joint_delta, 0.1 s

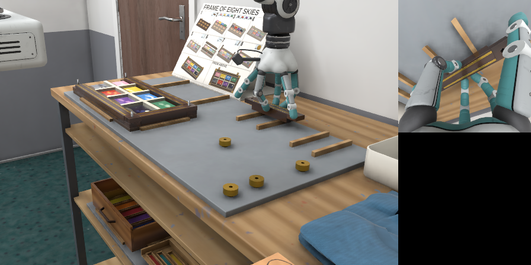R joints 8 62 68 0 50 -8, 719 -97 51, 0 0 -100, 100 0 0, 29, tips 0 -23 146, 105 -34 136, 12 18 147, -13 18 146, -104 -34 136. Torso joints 776. Base. Camera -13 -855 369, 51 78 -36, 83 -55 0

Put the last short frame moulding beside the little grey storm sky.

R500500500500500500485t500508496i494502504m497493496r503494497l506502504
